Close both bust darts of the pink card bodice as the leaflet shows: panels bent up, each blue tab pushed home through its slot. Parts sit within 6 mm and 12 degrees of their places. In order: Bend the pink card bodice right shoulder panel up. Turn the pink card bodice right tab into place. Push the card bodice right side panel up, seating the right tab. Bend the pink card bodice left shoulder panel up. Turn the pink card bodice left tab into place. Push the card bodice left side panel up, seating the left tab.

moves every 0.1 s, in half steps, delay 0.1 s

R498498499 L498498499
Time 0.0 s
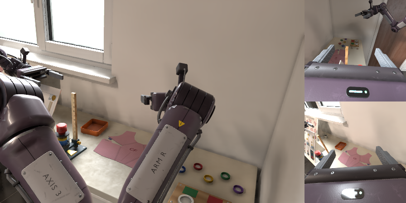C522 R515567427476529593597500525110e494585310 L406581482591507460460499408110e294572445

R498492499 L498494499
R498480499e502480501 L500482497e503482502
R497464498e500464500 L498464496e502464501
R498452496e502454501 L497452498e502456501
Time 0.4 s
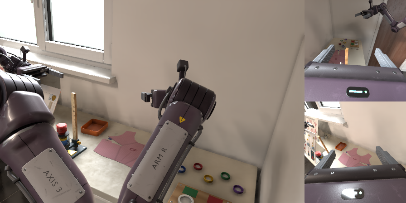C522 R515565427476529593597500525110e495584311 L406579482591507460460499408110e294571445

R498446496e508452503 L497446498e503456502
R498450499e506454502 L498450499e503458502
R497460500e502458501 L498460499e503460502
R498460499e502458501 L498460499e503460502
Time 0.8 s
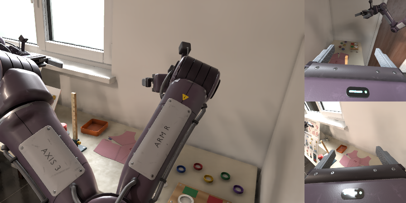C522 R515553427476529593597500525110e495574311 L406567482591507460460499408110e294561445

R497462498e500460500 L498462499e503460502
R497472498e497464498 L498472496e503464502
Le503480502
hold
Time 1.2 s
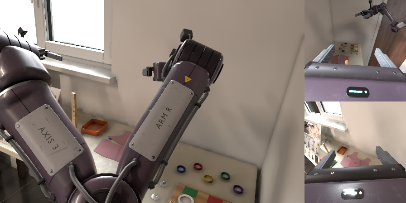C522 R515546427476529593597500525110e495565310 L406560482591507460460499408110e294552445

hold
hold
hold
hold
Le495484504
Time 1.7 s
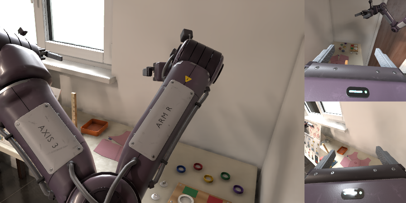C522 R515547427476529593597500525110e494565310 L406560482591507460460499408110e294552445

L498498499e488468503
Le488466503
Le489468502
Le490468503
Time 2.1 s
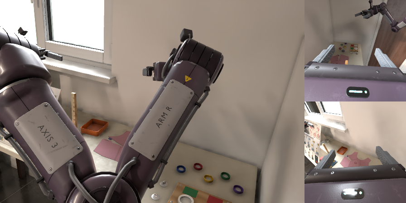C522 R515547427476529593597500525110e494565310 L406560482591507460460499408110e292546445

Le493470503
Le496472505
Le498472506
Le499474504
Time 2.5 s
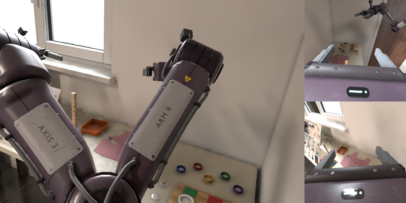C522 R515547427476529593597500525110e494565310 L406560482591507460460499408110e290540446

Le501476506
Le503474507
Le506474509
Le505478506
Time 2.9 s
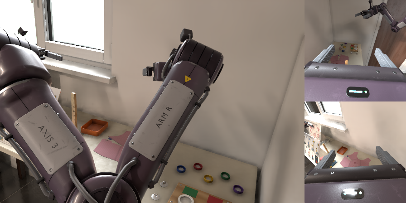C522 R515547427476529593597500525110e495565310 L406560482591507460460499408110e289533446

Le506476509
Le509480509
hold
hold
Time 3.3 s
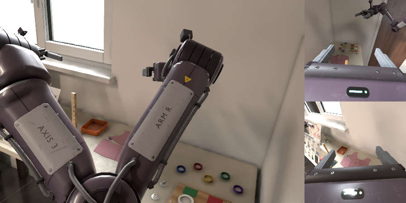C522 R515547427476529593597500525110e494565310 L406560482591507460460499408110e290528448

hold
hold
hold
B505498499
B514494496
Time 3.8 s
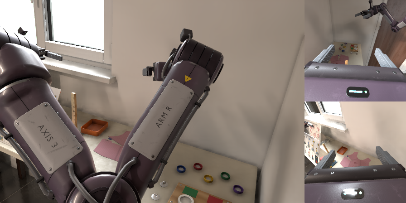C522 R515547427476529593597500525110e494565310 L406560482591507460460499408110e290528448

B524491494
B532487492
B539484490
B545482488
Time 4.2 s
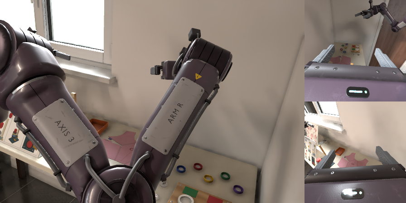C522 R523546432478529593597500523110e501564316 L414560489591507459459499409110e299528457

B548481487
B549480487
B547481488
B544482489
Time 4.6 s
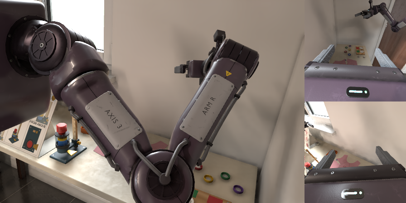C522 R542547443482529594598500519110e515564327 L436560504589507455455499411110e319528476

B540484490
R496496495 B534486491
B526490493
B516494495
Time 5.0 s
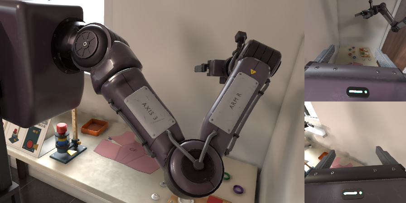C522 R559547452484529594599500516110e528565337 L455560516588507452452499412110e336528492

B507497498
hold
hold
hold
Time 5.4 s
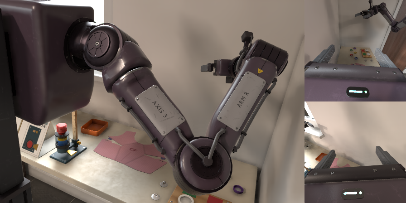C522 R563546453485529595599500515110e531565339 L459560519587507451451499413110e340528495

hold
hold
hold
hold
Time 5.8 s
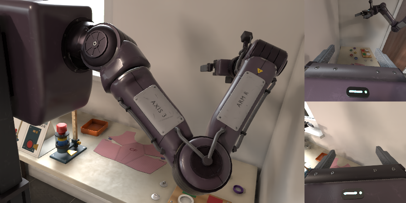C522 R563547453485529594599500515110e531564339 L459560519587507452451499413110e341528495

hold
hold
R486516501498500499480 L502488492487494513460
R471536502 L509478484477490528460
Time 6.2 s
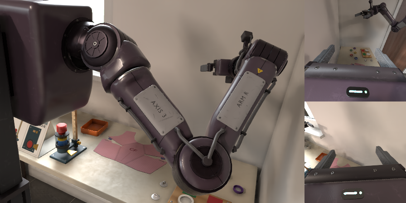C522 R563547453485529595599500515110e531565339 L459560519587507452451499413110e341528495

R462548501497498498500 L511476477473486535460
R459554503493498496500 L513480473470482536500
R458560508491498495500 L515488471469480537460
R456568511489498496500 L518496469469478540460
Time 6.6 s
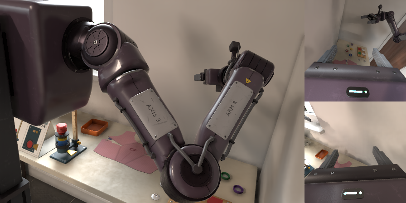C522 R556557454485533593599499516090e526569337 L462556514589519458465470411089e337524493

R453576512486498496500 L520506466469474540460
R451580513486498496500 L522514462469470537460
R451584515484498495500 L522526459469466537460
R450590517481498493500 L524536456470464538469
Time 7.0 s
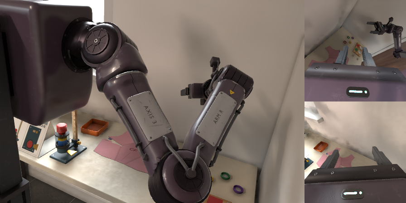C522 R547571457485541590598498518090e521570335 L466557508588535467491445417039e336522492

R451594520478498494500 L525548454469460537500e528486519
R455594522477498496500 L525558454470458536500
R456594523475498495500 L525570454471454534500
R458596524474496494500 L525576454472450532500
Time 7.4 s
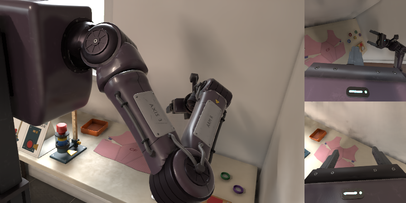C522 R535594463485556581598497520090e524570337 L472568497581556484536430439000e341519496

R461594526472496493500e537508555 L522582455474448529500
R464592525472496493500e528522567 L521588457477446528500
R467586525471496494500e520532577 L519594460478444526500
R471582525469496493500e510540585 L517596464480444523500
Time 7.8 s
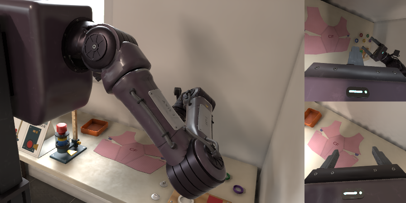C522 R527616469486573567597497524090e532571348 L478587488569573500570434475000e358520504

R474578524469496493500 L513596466482442519500
R478572522469496493500 L511594469485442517500e621540507
R482564522469496493500 L508590475486442515500e616544496
R486556520469496493500 L506586478488442512500
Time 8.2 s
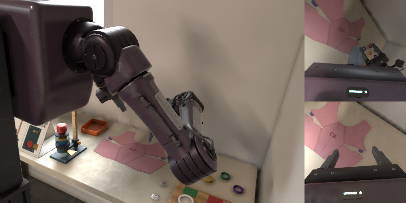C522 R522634475488587548596498527090e533579367 L482608480553584516582445517000e384527508

R490548517471496494500 L504582481492444509500
R493542517473496495500 L501576487493444508500
R496536514473496495500e494494589 L499568490495446504500
R497528512474496496500e501482584 L497560494496450502500
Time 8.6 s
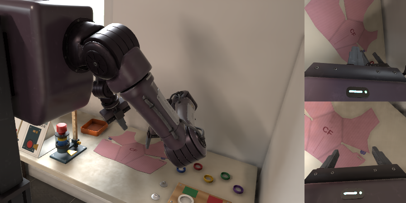C522 R520645479490595529595501530090e531583386 L483625477538588528573453550000e404541503

R501520510477496496500e505476575 L495550497497454501500
R503514506481498496500e503476562 L495540497498460499500
R501506503488498497500e503480541 L495524497500474500500
R500502500 L497510498500488500500
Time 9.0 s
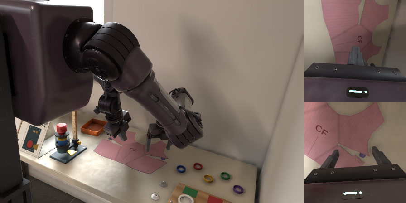C522 R520651482492599510594504533090e532578402 L483638476524590537550456575000e414552496

hold
hold
hold
hold
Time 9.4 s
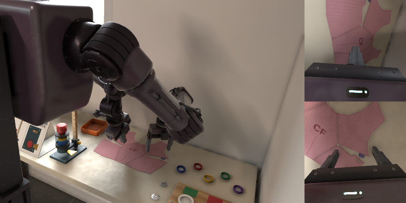C522 R521652482492599507594505533090e532577404 L483641476521590539543456579000e415554495

hold
R496496500 L496498500
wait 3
Re510486506
Re522472510
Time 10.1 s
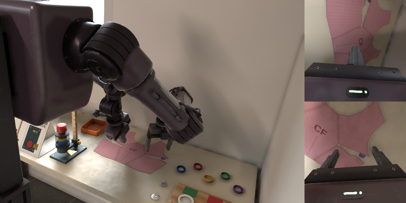C522 R520652482492599507594505533090e532577404 L482640476521590539543456579000e415553495

Re528464512 L497498498
Re527462513
Re523462516
Re520460517
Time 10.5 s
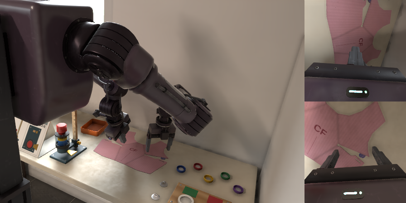C522 R520652482492599507594505533090e538570406 L482640476521590539543456579000e415553495

Re519460518
Re517460519
Re514460520
Re512458523
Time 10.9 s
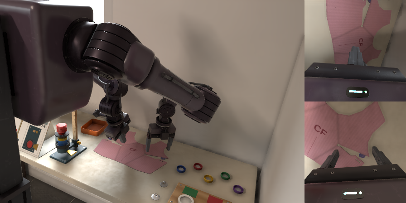C522 R520652482492599507594505533090e542561409 L482640476521590539543456579000e415553495

Re510460522
Re507460523
Re504458525
Re501460526
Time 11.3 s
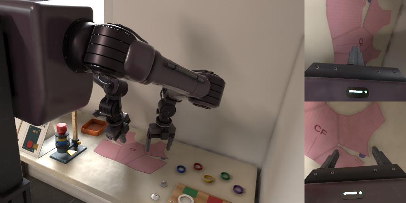C522 R520652482492599507594505533090e545552413 L482640476521590539543456579000e415554495

Re498466522
hold
hold
hold
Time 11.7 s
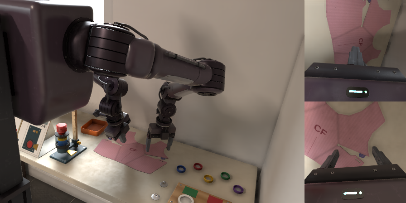C522 R520652482492599507594505533090e546545416 L482640476521590539543456579000e415553495

hold
R498504499 L499528502
R499510497 L500556504
R498512496 L501566503e503518490
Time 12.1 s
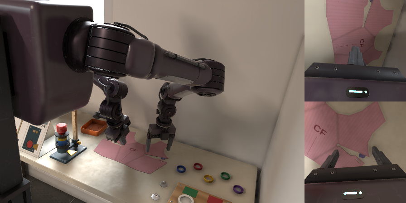C522 R520653482492599507594505533090e546545416 L482645476521590539543456579000e414554495

R498512499 L501562503e506514490
R498516499 L499546502
R497518498 L499528502
R497516498 L498520499
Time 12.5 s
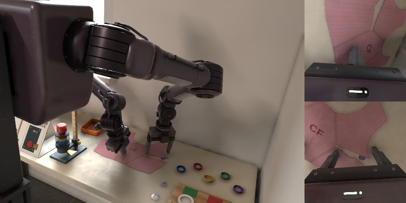C522 R521656482492599507594505533090e545547417 L483657477521590539543456579000e415558492

R498510499 L498518499
R500506500 L498518499
hold
hold
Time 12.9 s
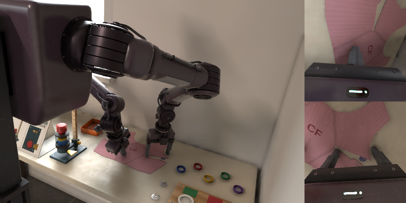C522 R520658482493600507594505533090e544548418 L483658477522589539543455578000e415559492

R490502497496500500500
R482502494492500498500
R481502493491500499500
R483500493491500499500
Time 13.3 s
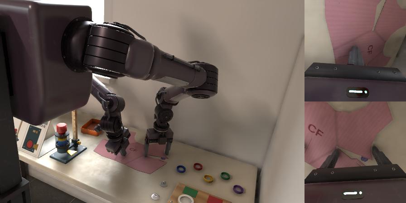C522 R519658481495600503594504533091e543548420 L483658477521589539543455579000e415559492

R485498494489498498500
R487496495487498499500
R486494496485500498500
R486496496485500498500
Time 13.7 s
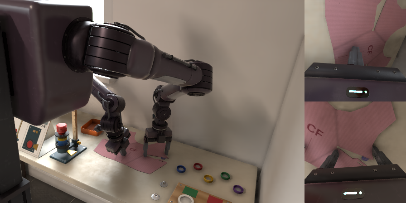C522 R519658481498600495595503533092e539548424 L483658477521590539543455579000e415559492

R486496496486498501500
R486496496486498501500
R487496495485496503500
R487494495485492505500
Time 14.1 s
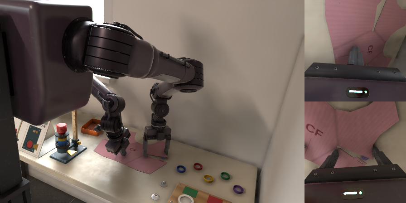C522 R519657481501599485594504533092e534549431 L483658477521590539543455579000e415559492

R488488493490490508500
R488484493494490510500
R488480493496490514500
R485478494501490514500
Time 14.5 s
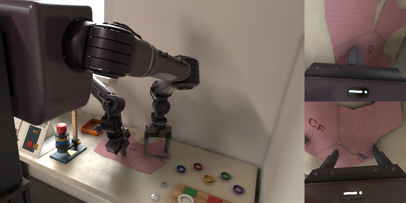C522 R519655480498598479592510538092e531548434 L483658477521590539543455579000e415559492

R484482495506496513500
R483486497509502512500
R482486499509504512500
R480488498508504510500
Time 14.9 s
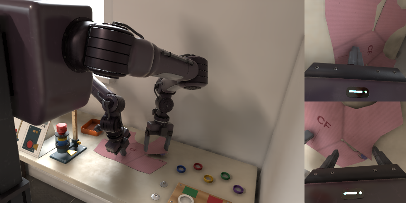C522 R518651480492599485591514540092e536545429 L483658477521589539543455578000e415559492

R483492497505504508500
R485496498503500506500
hold
hold
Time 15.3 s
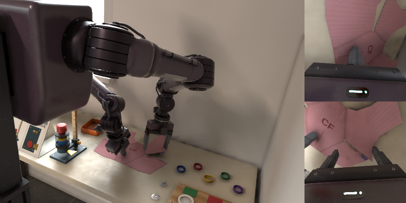C522 R517649480489599490591514538091e540545425 L483658477521589539543455579000e415559492

R479494492500502504460
R469484489501504505460
R466480487505504508460
R467482485507504509500
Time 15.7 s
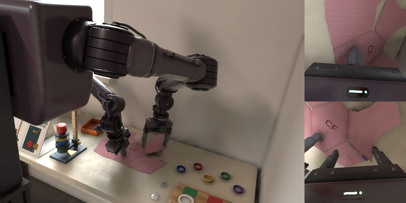C522 R515646479488599492592514536091e542544423 L483658477521590539543455579000e415559492

R471478490510510506460
R471474494515514506460
R472474497519516507460
R473476498521518508460
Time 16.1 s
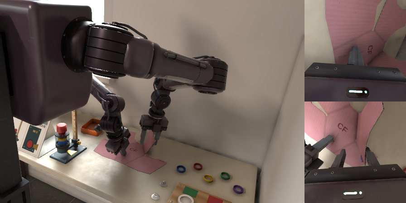C522 R508641478484599504594514530052e547543415 L483658477521589539543455579000e415559492

R473482498523518509500
R472488497524518507500
R474494496519516507500
R481500496514512504500
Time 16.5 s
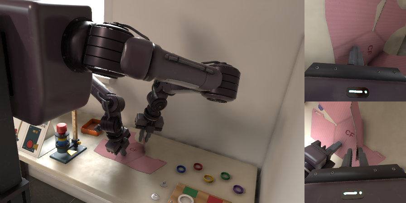C522 R502638477481595523597515519012e552544403 L483658477521589539543455578000e415559492

R492504498508506502500
R501506498
R505504496
R506502494
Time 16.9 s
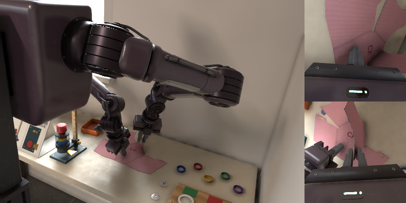C522 R501639477481594528598516516012e553545399 L483658477521589539543455579000e415559492

R519506488e505494487
R531510479e509490477
R533510480501500494500
R527508486503500488500
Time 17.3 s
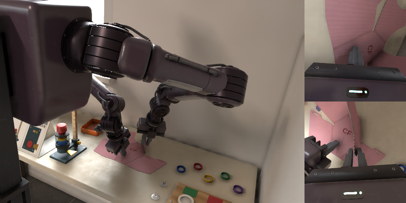C522 R506640473481594528598515516012e554544395 L483658477521589539543455579000e415559492

R516506493502500489500
R506504497
hold
hold
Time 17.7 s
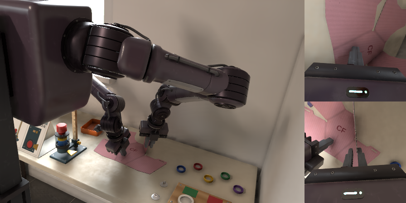C522 R509641472487595530598509516012e554544393 L483658477521589539543455579000e415559492

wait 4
R499500502
hold
hold
hold
R498500499500500500488
hold
R500500500
hold
hold
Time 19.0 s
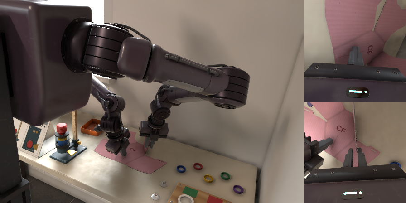C522 R510641472487595529598509516010e554544394 L483658477521589539543455579000e415559492

hold
R500500500502482492500
R505500503507448483500
R509500505511418477500
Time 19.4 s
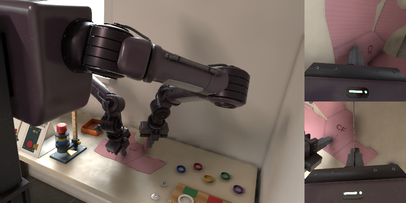C522 R510642472487595530597506521001e554543394 L483658477521589539543455579000e415559492

R509498508513404470500
R506498510515398467500
R505498512517396468500e499476521
R502496513516398470500
